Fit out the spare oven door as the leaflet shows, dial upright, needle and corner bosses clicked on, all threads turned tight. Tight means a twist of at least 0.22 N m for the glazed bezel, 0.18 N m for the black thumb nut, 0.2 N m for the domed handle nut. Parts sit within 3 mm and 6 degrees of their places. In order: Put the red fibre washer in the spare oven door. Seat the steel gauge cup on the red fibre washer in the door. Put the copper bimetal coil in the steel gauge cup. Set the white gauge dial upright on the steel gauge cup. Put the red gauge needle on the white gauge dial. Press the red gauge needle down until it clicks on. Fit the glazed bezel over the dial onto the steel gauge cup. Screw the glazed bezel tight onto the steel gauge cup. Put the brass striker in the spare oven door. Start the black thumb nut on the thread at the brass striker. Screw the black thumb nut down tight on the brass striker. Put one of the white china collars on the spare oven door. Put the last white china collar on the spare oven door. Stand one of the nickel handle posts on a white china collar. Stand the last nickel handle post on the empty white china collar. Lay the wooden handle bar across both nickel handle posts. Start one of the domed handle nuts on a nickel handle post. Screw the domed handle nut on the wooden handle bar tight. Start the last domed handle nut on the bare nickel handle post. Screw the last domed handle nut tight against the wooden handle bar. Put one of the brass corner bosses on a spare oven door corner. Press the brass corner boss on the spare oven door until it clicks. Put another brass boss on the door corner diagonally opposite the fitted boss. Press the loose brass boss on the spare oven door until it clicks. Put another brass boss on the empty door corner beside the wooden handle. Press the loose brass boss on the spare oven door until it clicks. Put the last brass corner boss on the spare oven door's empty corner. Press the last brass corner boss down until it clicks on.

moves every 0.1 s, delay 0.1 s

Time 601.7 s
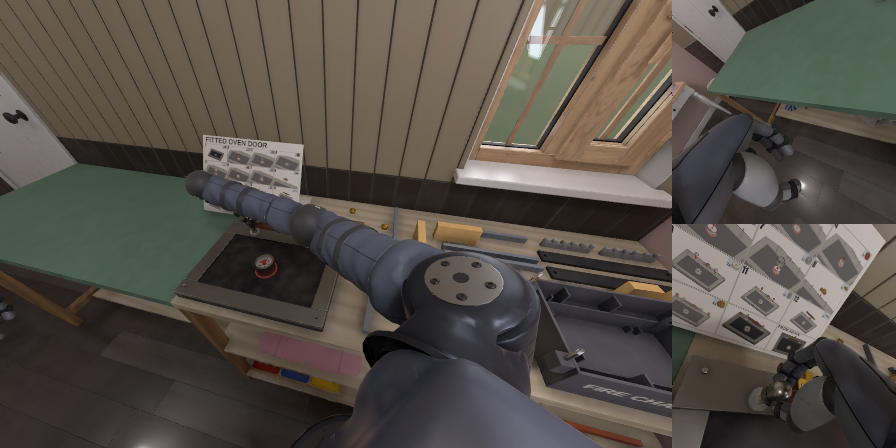C542 R429625395500600501556500583016t512529624i524561625m506560625r490543556l478542551e488583339 L335611300500600500560500420030t515476625i524431625m506431626r490460566l479461560e382574208 E449542

R499501501
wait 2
Rt506520493i498491497m499491496
Rt500502500i500499500m500499500
Rt500499500i500501500m500501500
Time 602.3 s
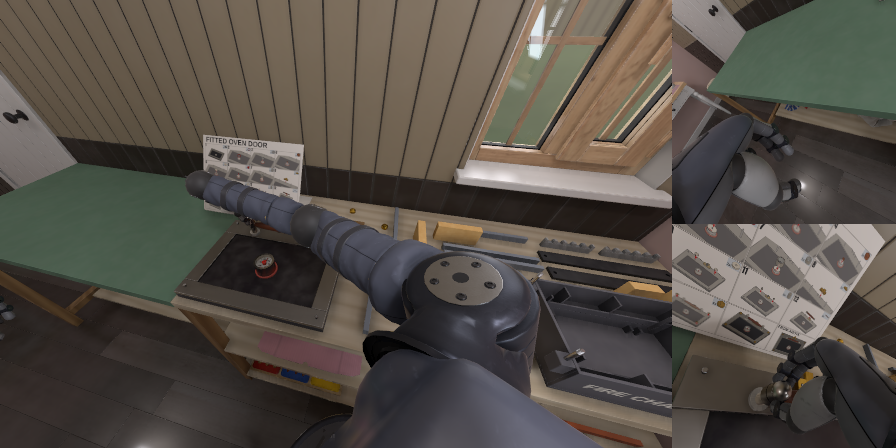C542 R429625395500600501556499583017t513529624i524561625m506560625r490543556l478542551e489583340 L335612300500600500560500420030t515476625i524431625m506431626r490460566l479461560e382574208 E449542

Rt500498500i500503500m501503500
Rt501498500i500504500m500504500
Rt502495500i500507500m500508500r500499502l500499501
Rt503495500i500506500m500509500r500499504l500498504
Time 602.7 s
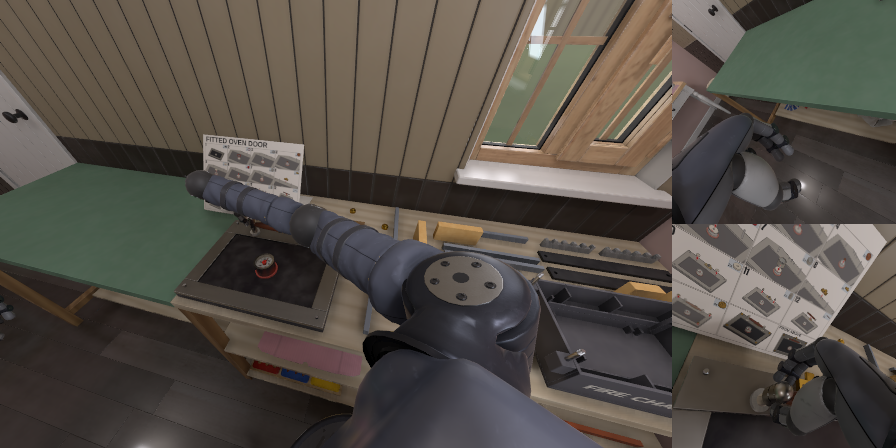C542 R429625395499600501556500583024t512525624i524565625m506564625r490543556l478542551e489583339 L336612300500600500560500420030t515476625i524431625m506431626r490460566l479461560e382574207 E449542

Rt502497500i500505500m500506500l501497504
Rr500499506l501499505
Rt501501500i499501500
R500500500500490500500r500499505l500500503
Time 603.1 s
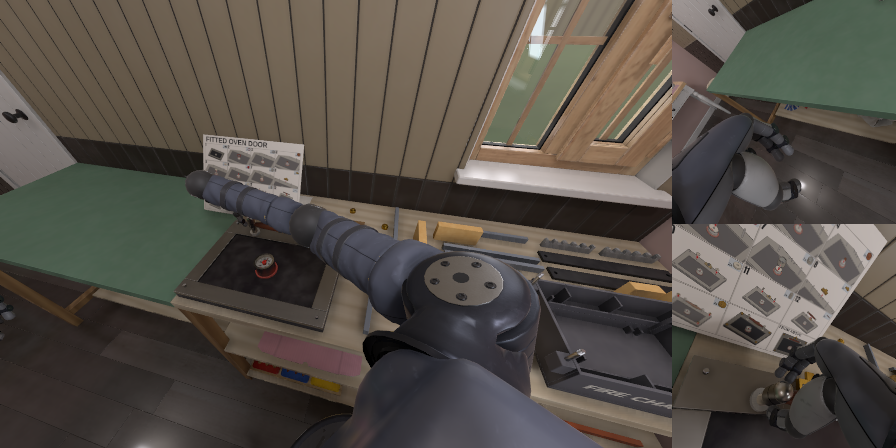C542 R429625395500600501556500583035t514521624i524571625m506572625r490541562l479539556e489583339 L336612300500600500560500420030t515476625i524431625m506431626r490460566l479461560e382574207 E449542

R499499500500470500500r500500502l500499502
R500499500500454499500r500500502l500500502
R501499500499448500500
R500500500499447500500e550503518
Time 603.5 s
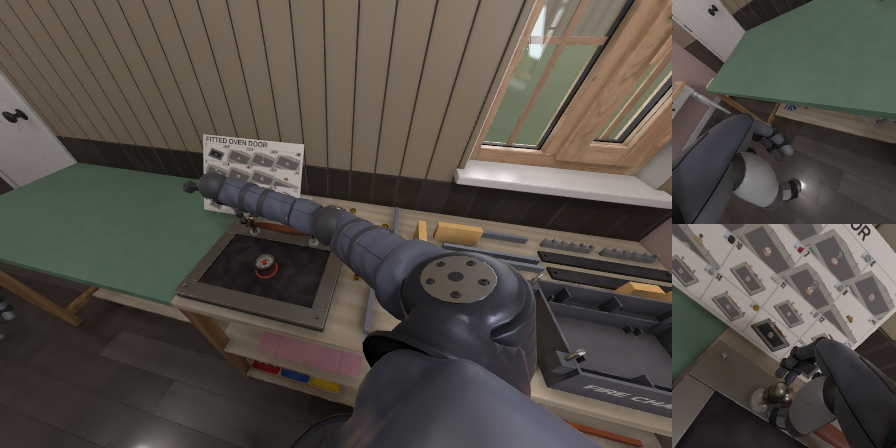C542 R429625395500600501511499599034t515522624i523571625m506572625r490540565l478539559e500588344 L336612300500600500560500420030t515476625i524431625m506431626r490460566l479461560e382574207 E449542

R500500499500446500500
R500500499500447500500
R501500500499448501500
R500499501499450501500e518490507
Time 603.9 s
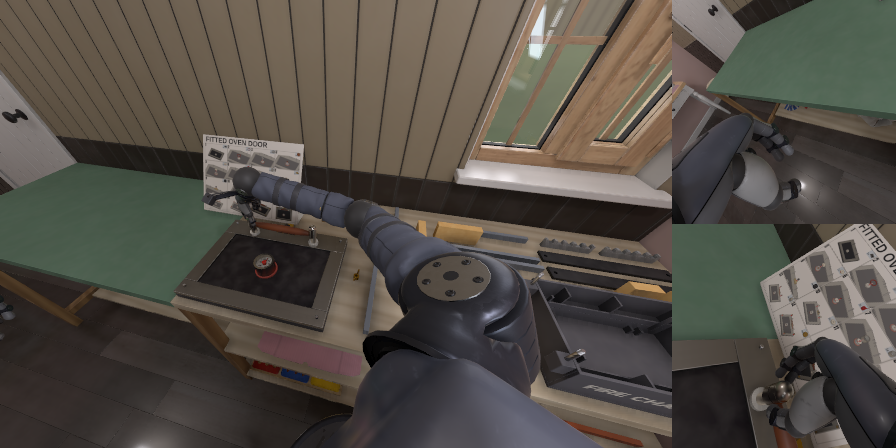C542 R429625395501600501446500584034t515522624i523571625m506572625r490540566l478539559e519588350 L336612300500600500560500420030t515476625i524431625m506431626r490460566l479461560e382574207 E449542

R500499501499453501500
R500499501499455501500
R500500501499455501500
R500500501500456500500
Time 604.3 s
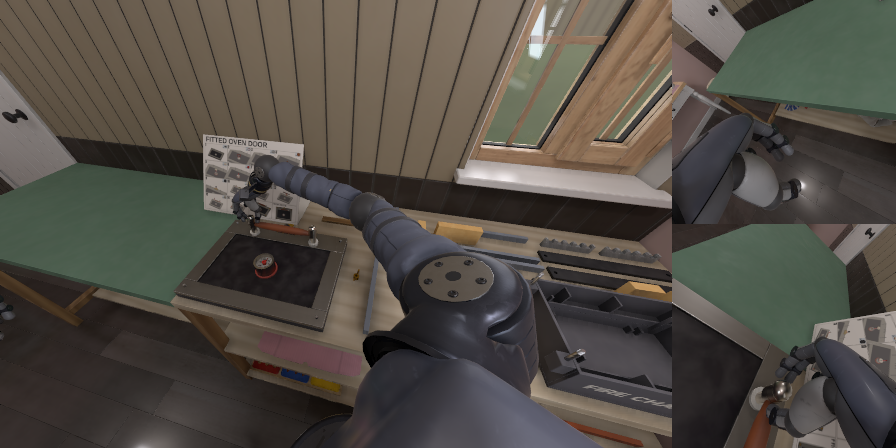C542 R429625395501600500402501521033t515523624i523571625m506572625r490540566l478539559e521585352 L336611300500600500560500420030t515476625i524431625m506431626r490460566l479461560e382574207 E449542

R500500500500465501500
R500500499500482501500
hold
hold
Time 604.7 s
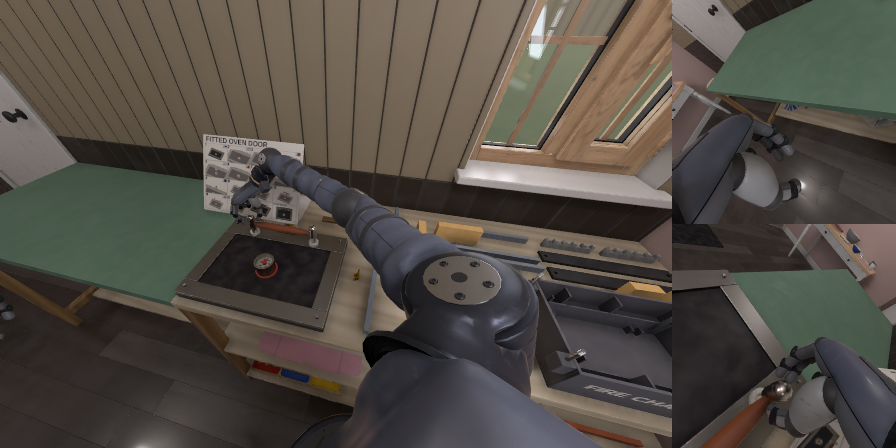C542 R429625395500600500402500481033t515523624i523571625m506572625r490540566l478539559e511581351 L336612299500600500560500420030t515476625i524431625m506431626r490460566l479461560e382574207 E449542

R500499500
hold
Rt500503500i500497500m500496500
Rt500504500m500495500
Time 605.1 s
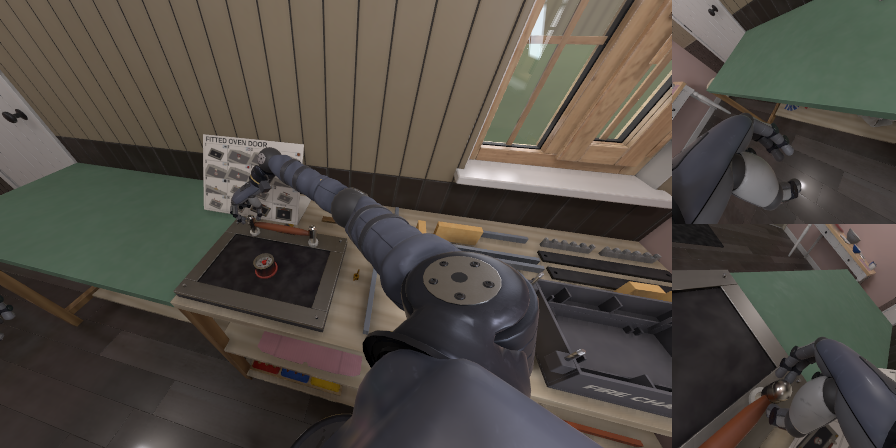C542 R429625395500600500402500481033t515523624i523571625m506571625r490540566l478539559e511581351 L336612300500600500560500420030t515476625i524431625m506431626r490460566l479461560e382574207 E449542

Ri500497500m500495500
Rt500503500i500497500m500495500
Rt500503500i500497500m500495500
Rt500503500i500497500m500495500
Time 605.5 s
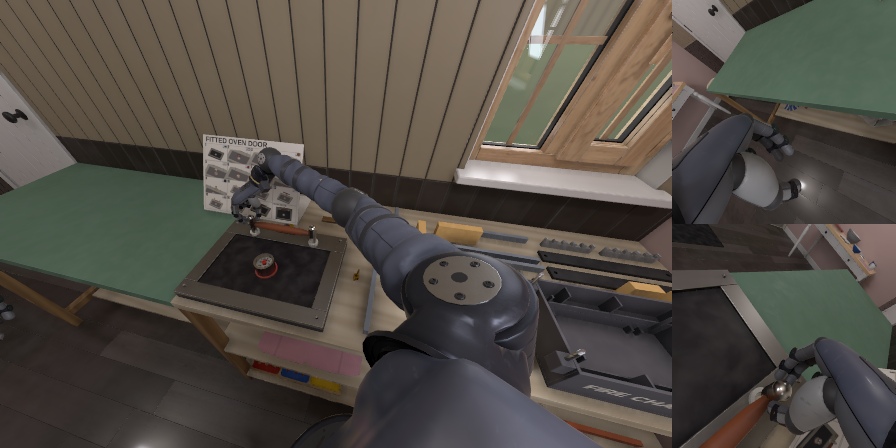C542 R429625395500600501402500481024t515526624i523567625m506565625r490540566l478539559e511581351 L336612300500600500560500420030t515476625i524431625m506431626r490460566l479461560e382574207 E449542

Rt500498500i500497500m500495500
Ri500497500m500500499
Ri500496500m500501499
Ri500496500
Rt501513497i499496498m500493498r500500499
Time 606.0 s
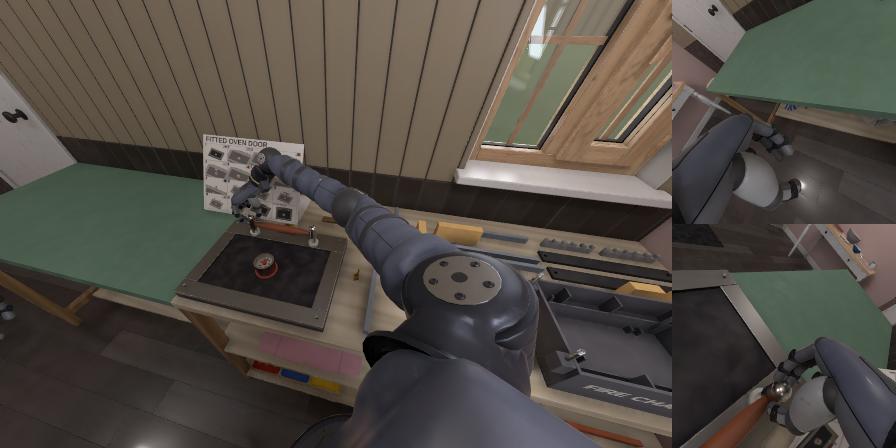C542 R429625395500600501402500481023t515525624i524563625m506563625r490540566l478539559e511581351 L336612300500600500560500420030t515476625i524431625m506431626r490460566l479461560e382574207 E449542

Rt502524493i498491496m499488495r500500497l501500497
R501500500500503500500t501517496i499493498m500491498
R500500500500519500500t502518495i499491498m500491497r500500497
R500500500500535500500t502521493i499489496m500489495r500500497l501501498
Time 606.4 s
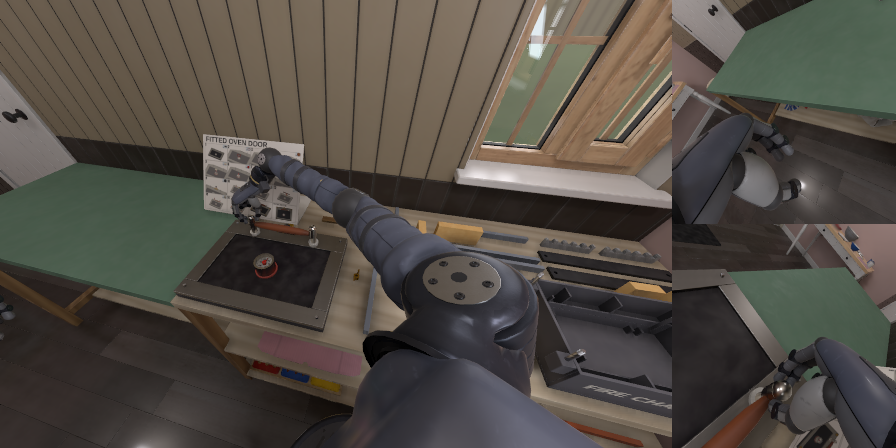C542 R429625395500600500402500482018t515528624i523563625m506561625r490540563l479539557e511581351 L336612300500600500560500420030t515476625i524431625m506431626r490460566l479461560e382574207 E449542

R500501499500543500500t502523492m499489495l501501498e527517499
R500501499500546500500t503527490i498488495m499487494r500500497l500500498e512526491
R500500499500548500500t504531487i497485494m499484492l500500498e498529486
R499500499500550500500t505533486r500500497l500500498
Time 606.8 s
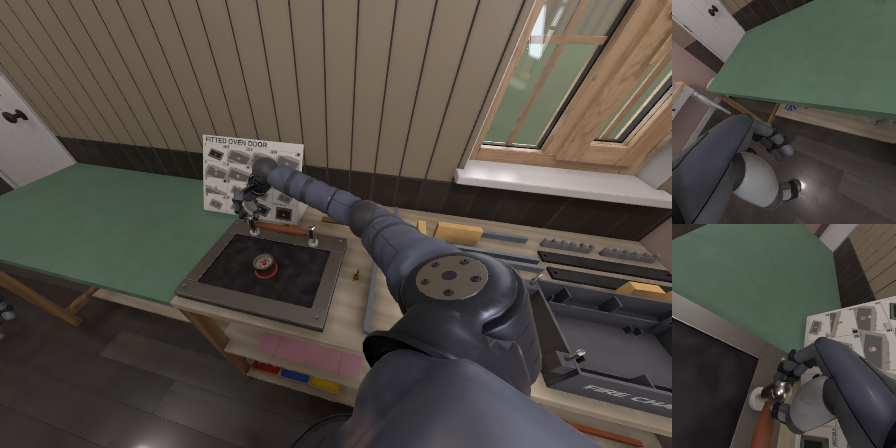C542 R429625395500600500412500547017t515529624i524562625m507561625r491540560l479540554e521589350 L335612299500600500560500420030t515476625i524431625m506431626r490460566l479461560e382574207 E449542

R499500499500552500500l500501498
R498500499500553500500r499501498
R498500499500554500500
R498500500500555500500m498484492l500501499
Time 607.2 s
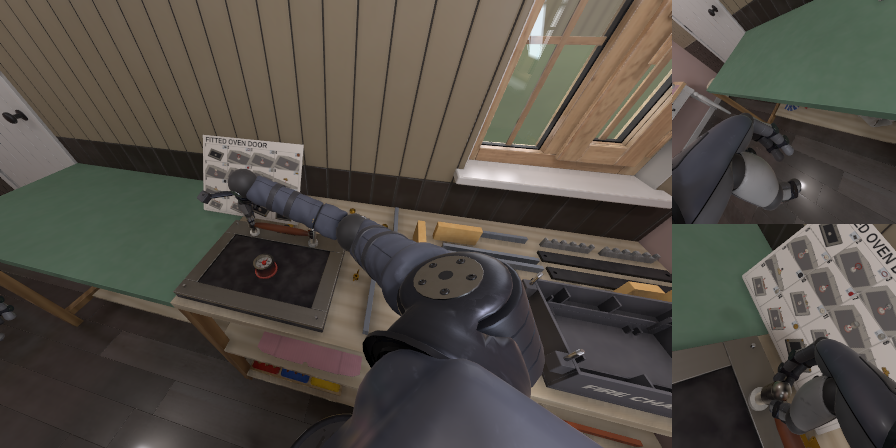C542 R429625395500600500460500592017t514529624i523562624m507560625r490541557l479541552e513595345 L335612300500600500560500420030t515476625i524431625m506431626r490460566l479461560e382574207 E449542

R497500500500554499500r500501499
R497500500500550499500
R497500501500546499500
R498500500500531499500t509533486i498486495m498483492r500502499
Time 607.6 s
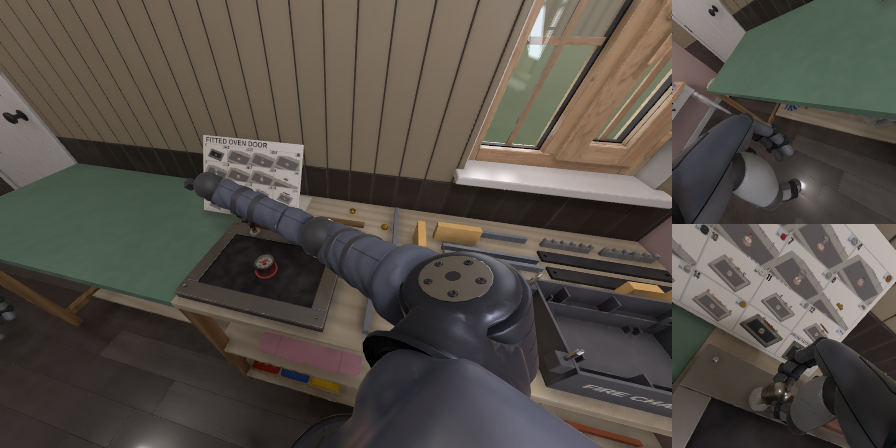C542 R429626396500600500543500590017t512529624i523561624m507561625r490542556l478542551e493591339 L335612300500600500560500420030t515476625i524431625m506431626r490460566l479461560e382574208 E449542

R498500500
R498500501500502500500
hold
R500501501
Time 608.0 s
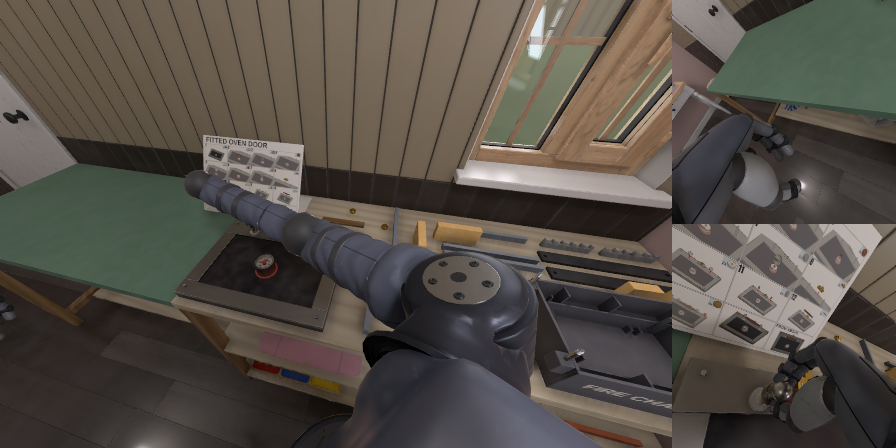C542 R429625396500600501560499580016t513529624i523561625m505560625r490543556l478542551e484586335 L335612300500600500560500420030t515476625i524431625m506431626r490460566l479461560e382574208 E449542

hold
hold
hold
Rt507532487m500486493
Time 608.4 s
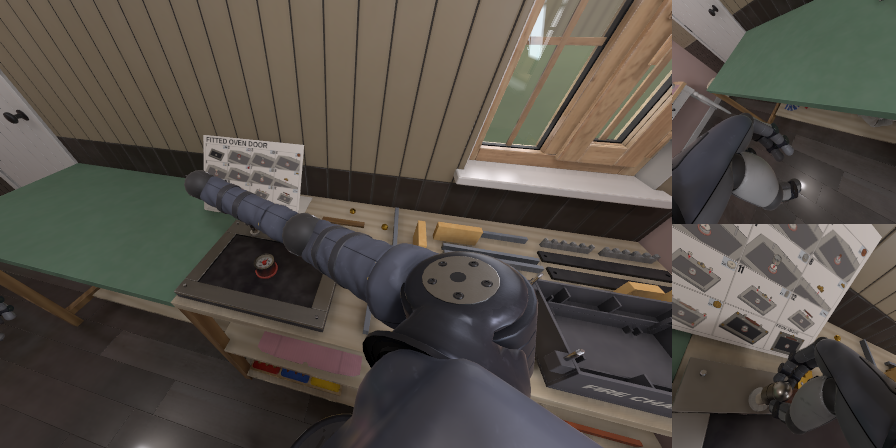C542 R429625396500600501559499580016t514529624i523561625m505559624r490543556l478542551e485586336 L335612300500600500560500420030t515476625i524431625m506431626r490460566l479461560e382574208 E449542

Rt503516495i499493498m500493497
Rt499500500i500501500m501500500
Rt500498500i500502500m500502500
R499501500t500498500i500503500m500503500
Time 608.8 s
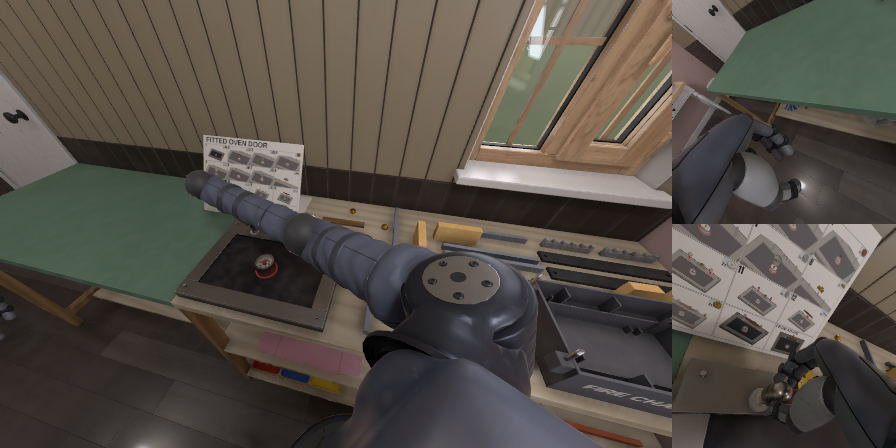C542 R429625396500600501559499580019t513526624i523562625m505560625r490543556l478542551e485586335 L335612300500600500560500420030t515476625i524431625m506431626r490460566l479461560e382574207 E449542

Rt501498500i500504500m500504500
Rt501495500i500507500m500509500r500498502l500499502
Rt502496500m501508500r500499504l501498503
Rt501498500r500498507l501498505
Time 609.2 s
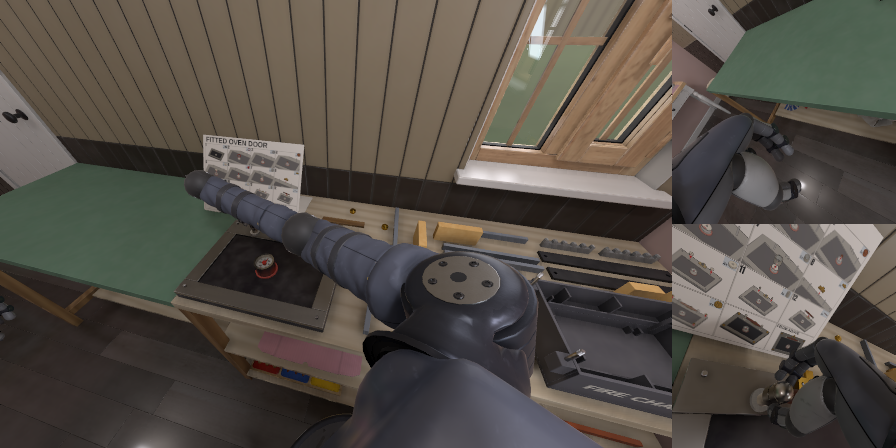C542 R429626395500600501559500580030t514523624i523568625m505567625r490542557l478541552e485586335 L336612300500600500560500420030t515476625i524431625m506431626r490460566l479461560e382574207 E449542

Rl500499504
Rr500500504
R500500500500489500500t500501500r500500502l500500502
R499499500500471500500i501501500m501501500r500500502
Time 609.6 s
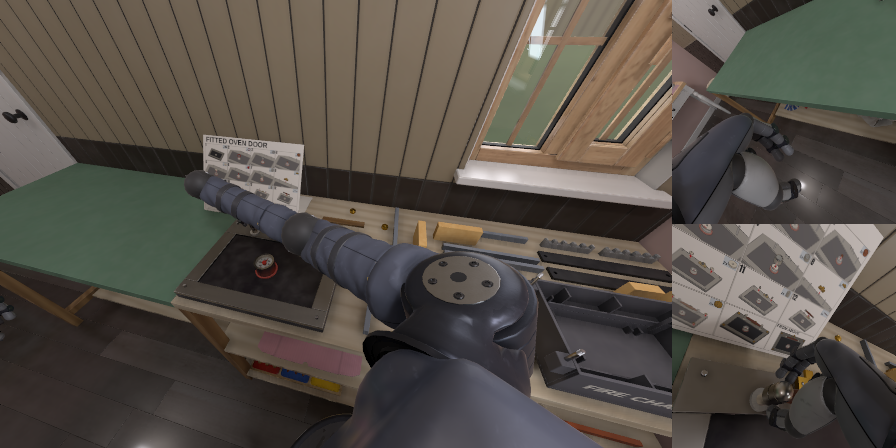C542 R429626395500600500558500581034t515522624i523570625m506571625r490541563l478540557e485586335 L336612300500600500560500420030t515476625i524431625m506431626r490460566l479461560e382574207 E449542

R500500501500458500500i501501501l500500502
R501500500499452500500r500499502
R501500499499449500500e549512517
R500499499500448501500l501500501
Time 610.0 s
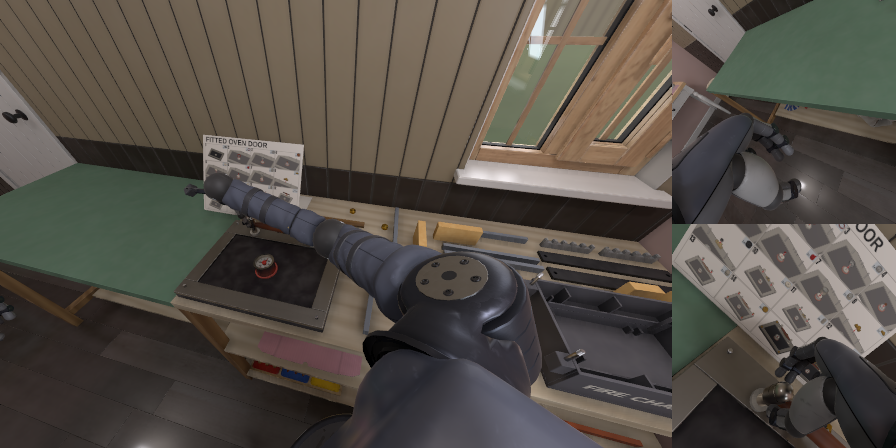C542 R429626395501600500509500600034t515522624i524572626m507572625r490541565l478540559e500595340 L335612300500600500560500420030t515476625i524431625m506431626r490460566l479461560e382574207 E449542

R500499500499448501500
R501500500499448500500
R501500501499449501500
R500500501499451501500
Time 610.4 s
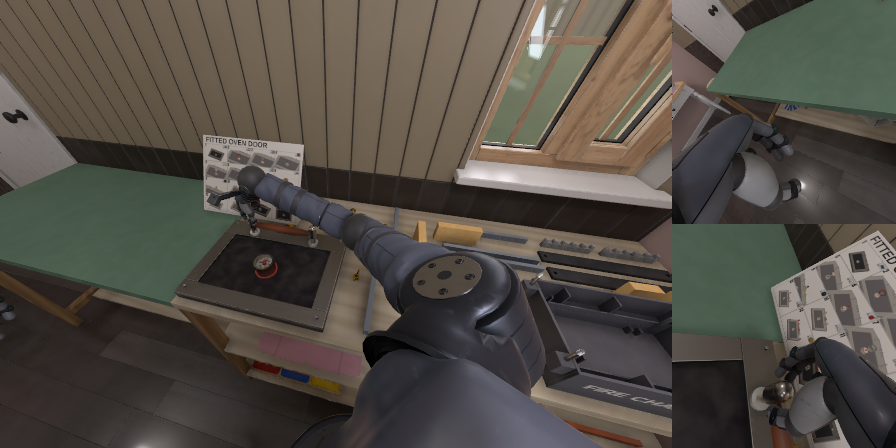C542 R429626395501600501430501571034t515522624i524571626m507572625r490540566l479540559e517595346 L335612300500600500560500420030t515476625i524431625m506431626r490460566l479461560e382574207 E449542

R500498501499453501500e500484508
R500499501499453501500
R501500503499455501500
R500500501499470501500
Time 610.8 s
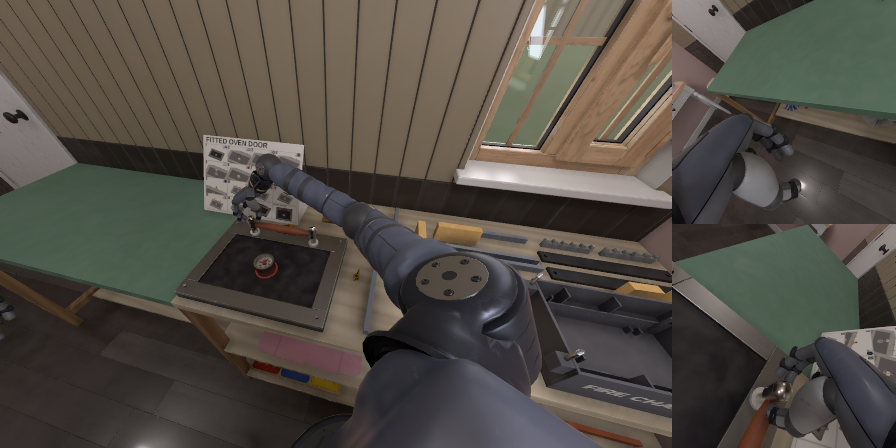C542 R429625395501600500400501509034t516523624i524571626m507572625r490540566l479540560e517590349 L335612300500600500560500420030t515476625i524431625m506431626r490460566l479461560e382574207 E449542

R500500500t499499501
hold
hold
hold
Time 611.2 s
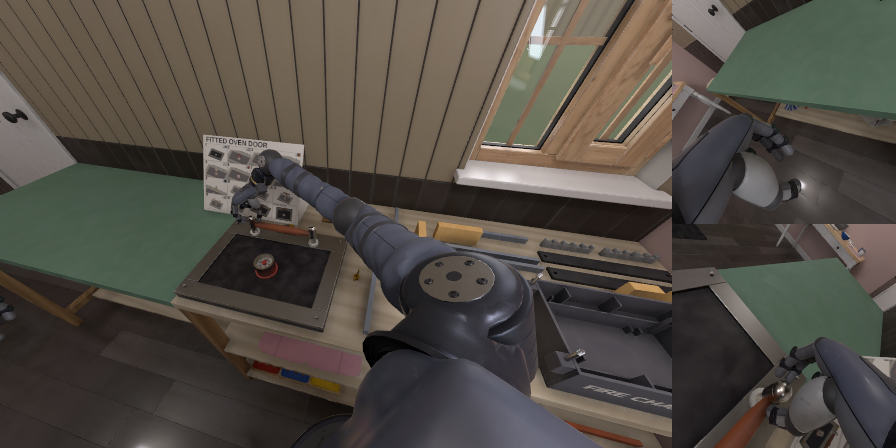C542 R429625395500600500400500491034t515522625i524571626m507572625r490540566l479540560e512586349 L336612299500600500560500420030t515476625i524431625m506431626r490460566l479461560e382574207 E449542

hold
hold
R501500501
hold
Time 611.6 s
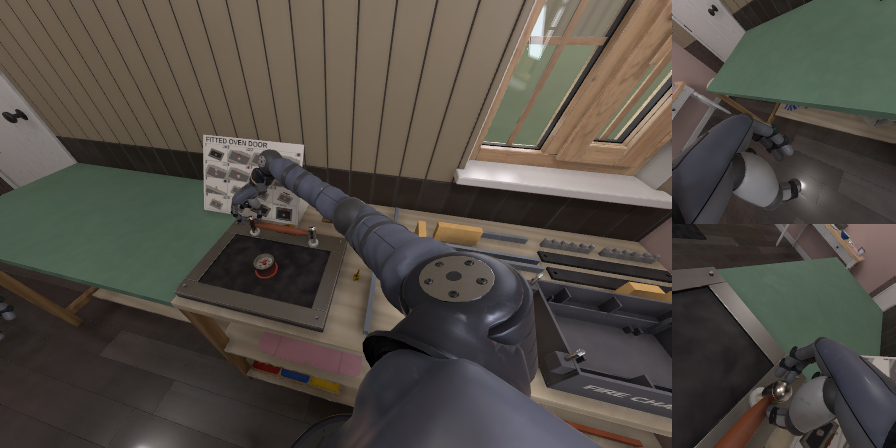C542 R429626395500600500400500491034t515522625i524571626m507572625r490540566l479540560e512586349 L336612299500600500560500420030t515476625i524431625m506431626r490460566l479461560e382574207 E449542

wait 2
Rt500507500i500494500m500496501
hold
Rt500507499i500493499m500495500
Rt500506500i500493500m500494500
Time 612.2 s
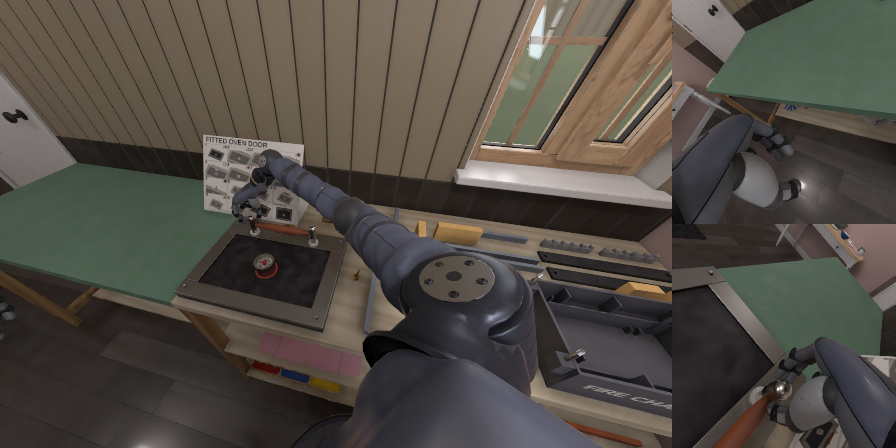C542 R429626395500600500400500491026t515527625i524567626m507569626r490540566l479540560e512586349 L336612300500600500560500420030t515476625i524431625m506431626r490460566l479461560e382574207 E449542

Rt500501500i500497500m500494500
Ri499500500m500495500
Rt500500499
Rt501516495i499491497m499494497r500500499l500500499
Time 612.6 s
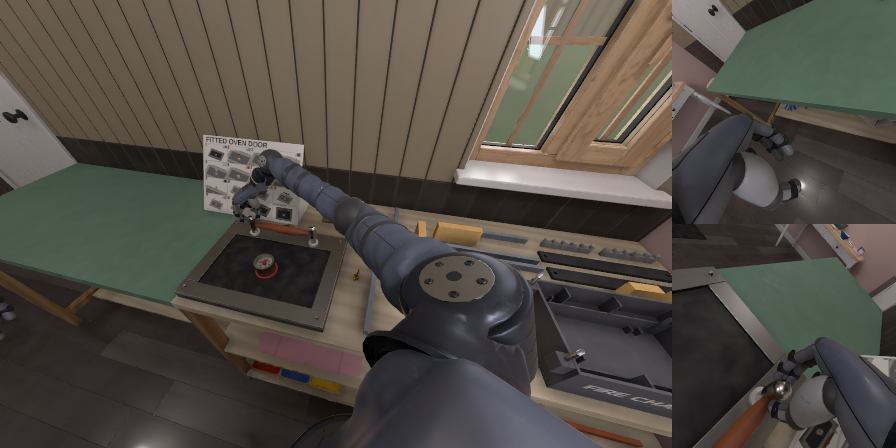C542 R429625395500600500400500491021t515528625i524565626m507563626r490540566l479540560e512586349 L336612300500600500560500420030t515476625i524431625m506431626r490460566l479461560e382574207 E449542

Rt503527491i498485496m499489495r500500497l500500497
Rt503529490i498484495m499488494
R500500499501508500500r500500497l501500497
R500500500501527500500t504526490r500500497
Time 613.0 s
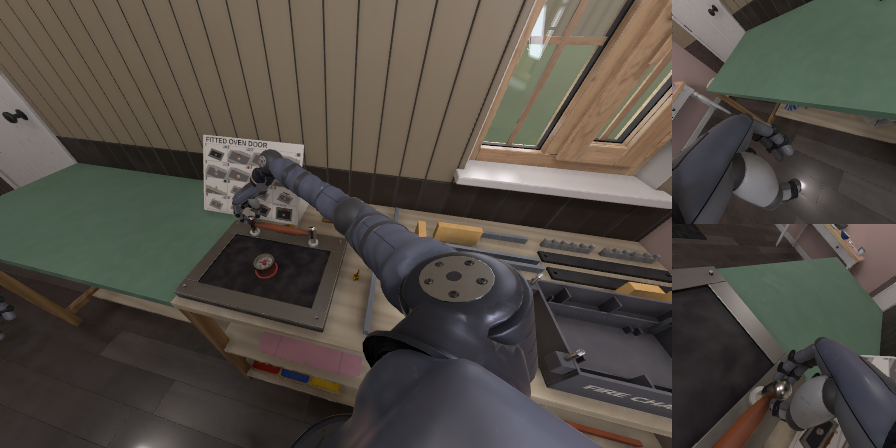C542 R429626395500600500400500492016t514531624i524563626m506562625r490540563l479540557e512586349 L336612300500600500560500420030t515476625i524431625m506431626r490460566l479461560e382574207 E449542

R500500500500541500500t505527490i497484495r500500497l501501498
R500500500500546500500t505529488i497484494m500488494r500500497l500500498e516516496
R499500499500548500500t506526490i497485495m500489495r500500497l500500498
R499501499500550500500t507529488i496483494m500487494l500500498
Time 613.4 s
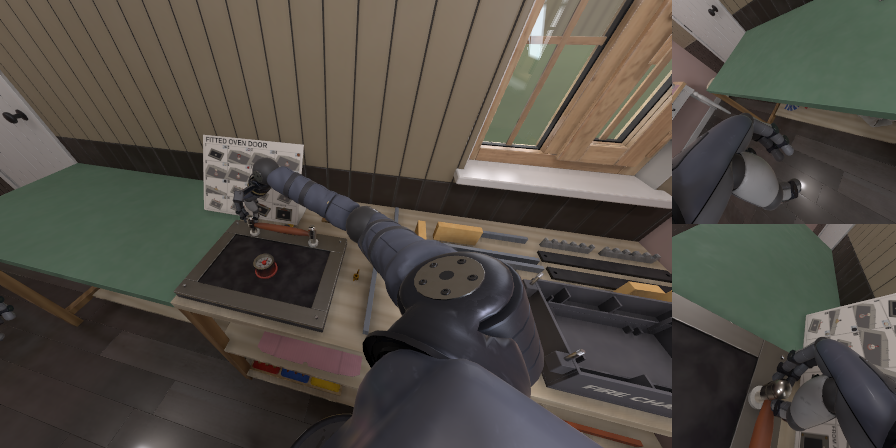C542 R429625395501600500413500549016t512531624i525563626m506562625r491540560l479540554e519592348 L335612300500600500560500420030t515476625i524431625m506431626r490460566l479461560e382574207 E449542

R498500500500551500500t508533486i496482493m499486493r500501498l500501498
R498500500501552500500t508536483i496480492m499484492
R498500500501552500500m499485493r499501499l500501499
R498500501500552500500r499501499l500501499
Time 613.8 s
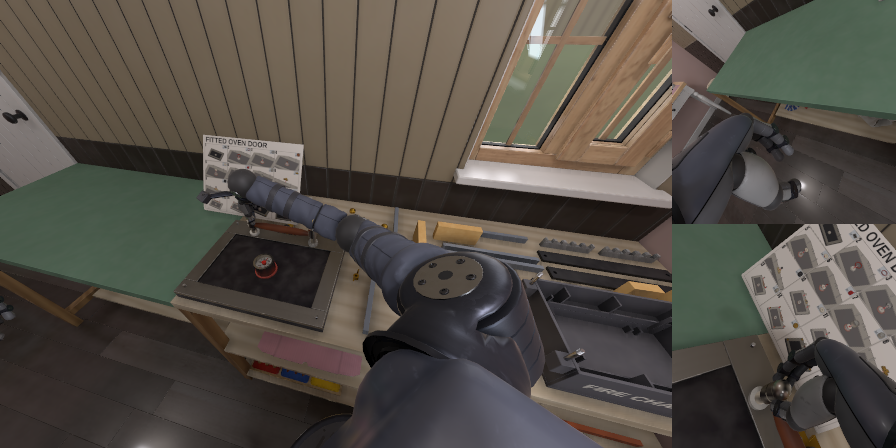C542 R429625395500600500469500595016t513531624i524562626m507561625r491541558l479541552e513596345 L335611300500600500560500420030t515476625i524431625m506431626r490460566l479461560e382574207 E449542

R498500502500552500500
R498500502500551499500
R498500501500548499500t511537483i497482493r500501499
R498500501501532499500
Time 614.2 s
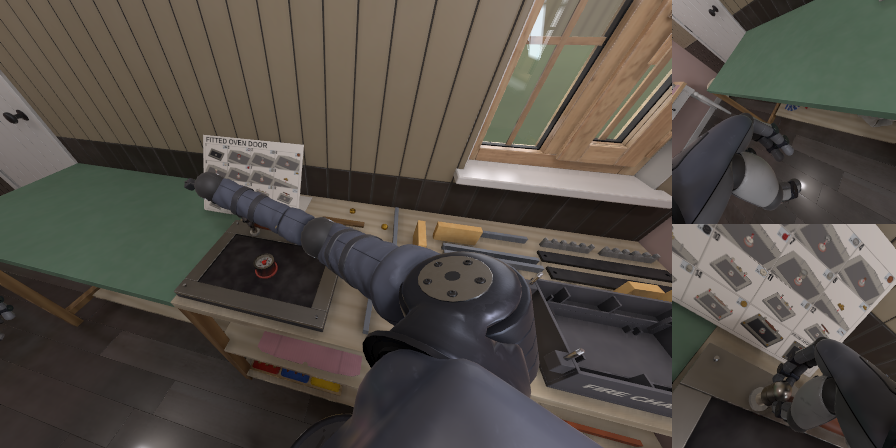C542 R429626396500600500542500591015t510530624i524561625m507561625r490541557l478542551e494592339 L335611300500600500560500420030t515476625i524431625m506431626r490460566l479461560e382574208 E449542

hold
R499500502500502500500
Rt513537483r500501499
R500501501
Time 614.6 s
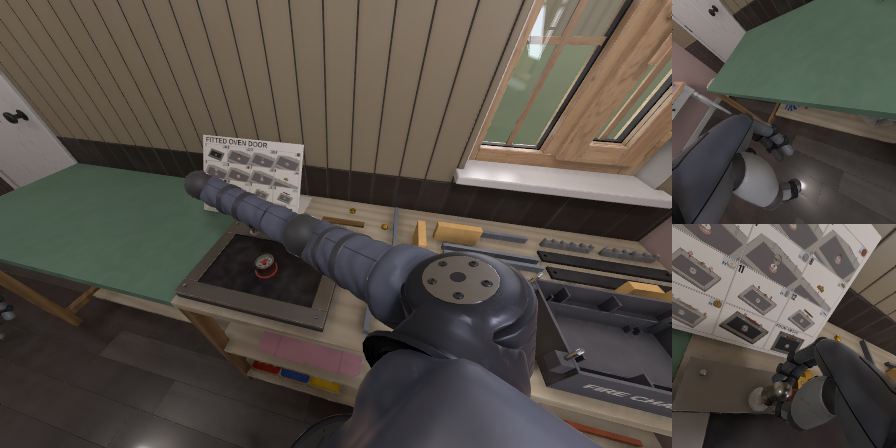C542 R429625395500600501559499581015t510530624i525561625m507561625r490542556l478542551e485586335 L335612300500600500560500420030t515476625i524431625m506431626r490460566l479461560e382574208 E449542

hold
hold
Rt513537482i496481492
Rt512536484i496482493
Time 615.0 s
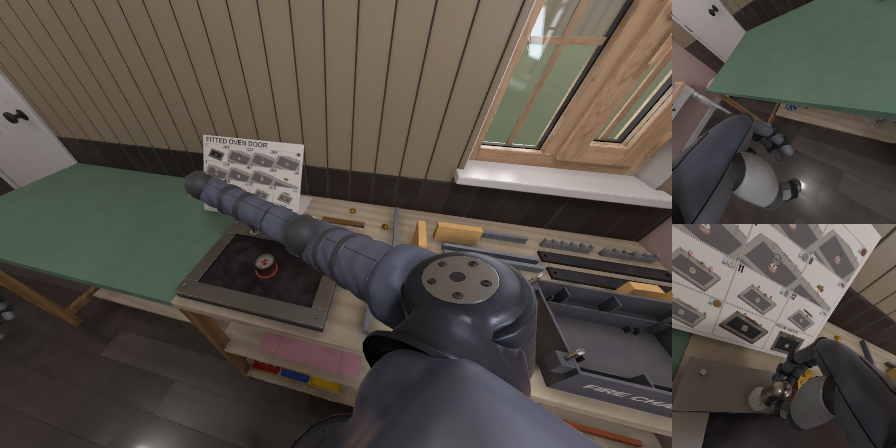C542 R429625395500600501559499581015t512530624i525561625m507561625r490543556l478542551e485587335 L335612300500600500560500420030t515476625i524431625m506431626r490460566l479461560e382574208 E449542

Rt506518495i498491497m499493497
Rt499500500i499500500m500501500
Rt499499500i500502500m500502500
Rt500498500i500503500m501503500
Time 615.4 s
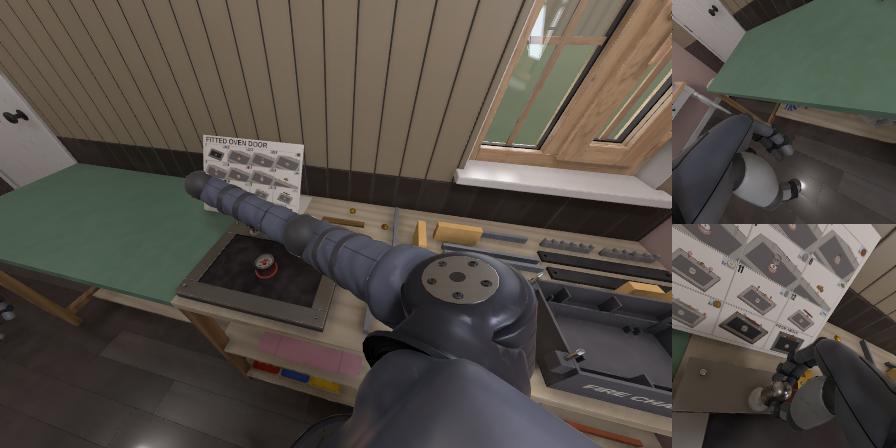C542 R429625395500600501559499581017t512529625i525562626m506561625r490543556l478542551e485587335 L335612300500600500560500420030t515476625i524431625m506431626r490460566l479461560e382574208 E449542

Rt501498500i500504500m500504500
Rt502494499i500508500m500508500r500499502l500499502
Rt504494499i499507500r500499503l500499503
Rt503496500r500498507l501497504
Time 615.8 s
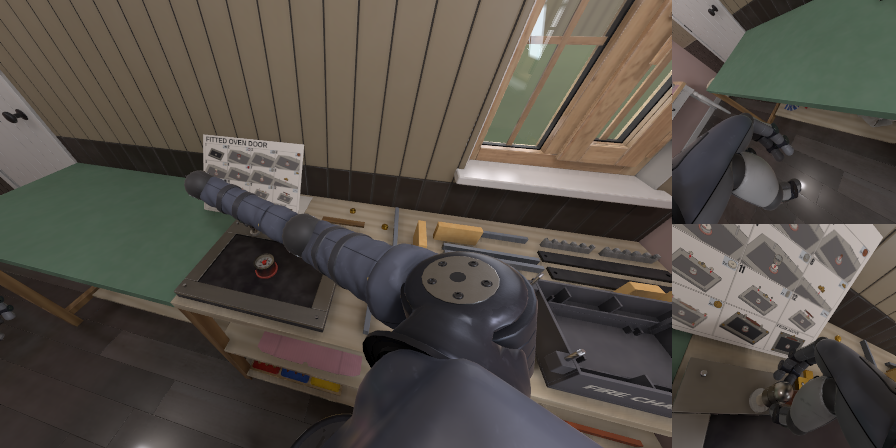C542 R429626395500600501559499581030t512523624i525568626m507568625r490542557l478541552e485587335 L336612300500600500560500420030t515476625i524431625m506431626r490460566l479461560e382574207 E449542

Rt502499500r500500505l501499505
Rt501501501r500499503l500500503
R499500500500488500500r500500502l500500503
R499499501499468500500r500500502
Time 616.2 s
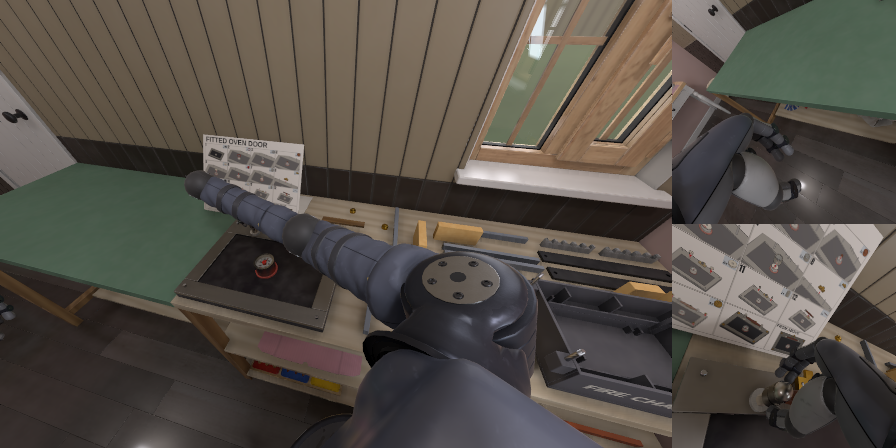C542 R429626395500600501559499581035t514521624i524571626m507571625r490541562l479540557e485586335 L336612300500600500560500420030t515476625i524431625m506431626r490460566l479461560e382574207 E449542

R501500501499454500500t500501500r500500502
R501500501500450500500r500500502l500500501
R501500500500450500500e548511516
R500499499499450501500
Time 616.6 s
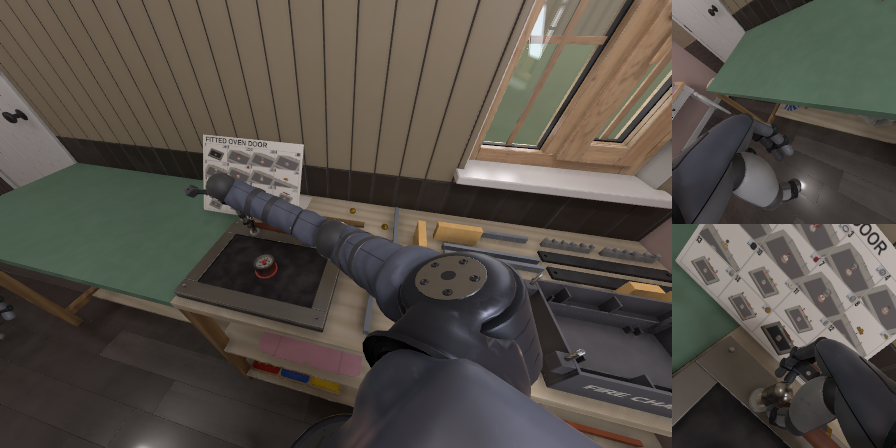C542 R429626395501600500505500600034t515522625i524571626m507571625r490541565l478539559e501595340 L335612299500600500560500420030t515476625i524431625m506431626r490460566l479461560e382574207 E449542

R500499499499449501500
R500499500499449501500
R501499501500451501500
R501499501500452501500
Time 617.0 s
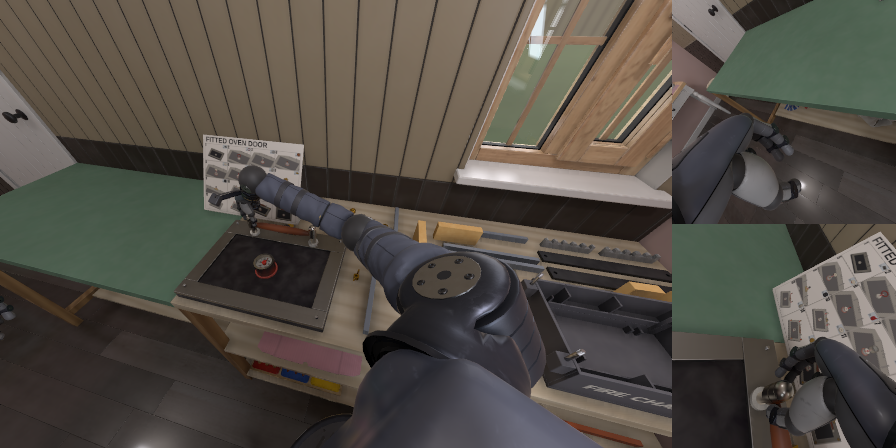C542 R429626395501600500429500570034t515522625i524571626m507571625r490541565l478539559e517596345 L335612300500600500560500420030t515476625i524431625m506431626r490460566l479461560e382574207 E449542

R501499501499452500500
R501500502499452500500
R501501503499461501500
R500501501499480502500t497499500
